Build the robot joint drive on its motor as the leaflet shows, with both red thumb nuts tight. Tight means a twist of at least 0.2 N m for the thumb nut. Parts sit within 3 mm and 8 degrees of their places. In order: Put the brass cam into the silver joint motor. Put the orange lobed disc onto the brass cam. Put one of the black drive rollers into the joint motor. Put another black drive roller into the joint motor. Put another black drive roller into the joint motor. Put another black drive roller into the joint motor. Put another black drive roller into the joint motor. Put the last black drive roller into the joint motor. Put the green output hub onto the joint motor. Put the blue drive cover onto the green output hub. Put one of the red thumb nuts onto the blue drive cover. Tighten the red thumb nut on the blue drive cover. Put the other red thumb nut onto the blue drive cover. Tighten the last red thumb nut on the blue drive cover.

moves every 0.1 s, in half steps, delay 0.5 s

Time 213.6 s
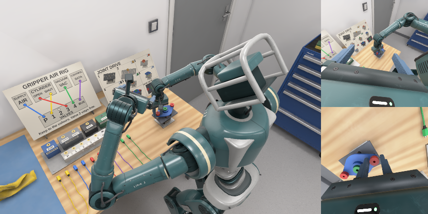C545 R502729461500600500408500460032e571658486 L484634403517543589594521472110e456677323

R500500500500484500500
R500500500500566500500
R500500500500602500500
R500500500501610502500e499488498
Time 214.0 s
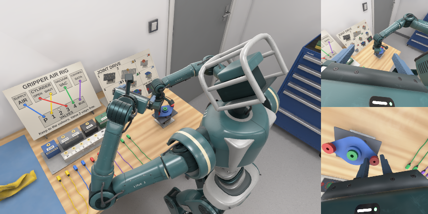C545 R502729461500600500467500405032e571660487 L484634403517543589594521472110e456677323

R500500500501610502500
R500500500500610500500
R500500500500610500500
R500500500501610502500
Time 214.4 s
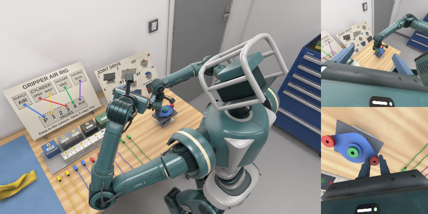C545 R502729461500600500472500404025e571660487 L484634403517543589594521472110e456677323

R500500500500610500500
R500498500500610500500
R500498500503610500500
R500498500502610499500e496484495
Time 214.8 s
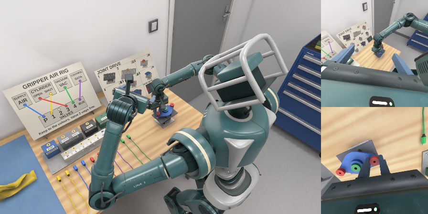C545 R502729461500600500410500457025e571659486 L484634403517543589594521472110e456677323

R500498500500610500500
R500498500501610502500
R500498500501610502500
R500498500501608502500
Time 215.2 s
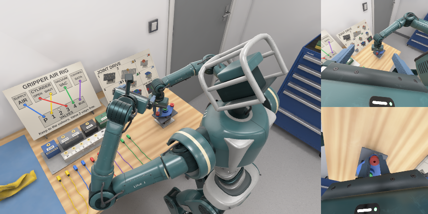C545 R502729461500600500408500538025e571658486 L484634403517543589594521472110e456677323

R500498500503610500500
R501498502502610499500
R501498502502610499500
R501498502503610500500
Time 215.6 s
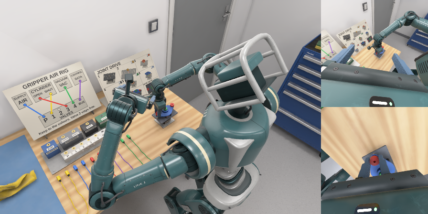C545 R502729461500600500457500590025e571656486 L484634403516543589594521472110e456677323

R500498500503610500500e498480494
R500498500502610499500
R500498500500610500500
R501498502500610500500
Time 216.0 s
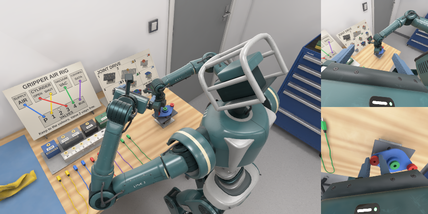C545 R502729461500600499537501593025e570654486 L484634403517543589594521472110e456677323

R501498502502610499500
R501498502502610499500
R500498500500610500500
R501498502500602500500
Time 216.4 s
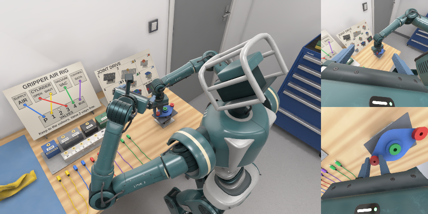C545 R502729461500600500594500534025e570652485 L484634403517543589594521472110e456677323

R500496503500564500500
hold
hold
hold
